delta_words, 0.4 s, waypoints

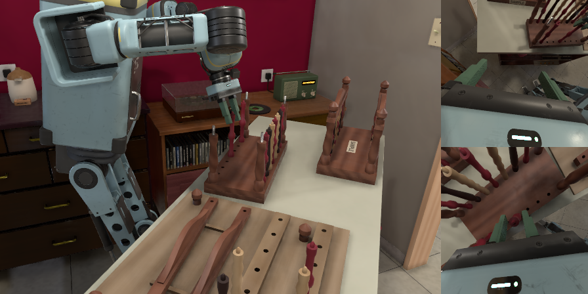R 47 416 1118, 31 90 -29, -68 -1 -74, 32. L -30 288 1530, 52 76 -38, -59 0 -81, 110. Base. Camera 585, 1 42 91, 100 -2 0

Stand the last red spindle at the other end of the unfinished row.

R right 2 up 35 near 12 tipaway 0 L right 1 tipaway 0 B500500500
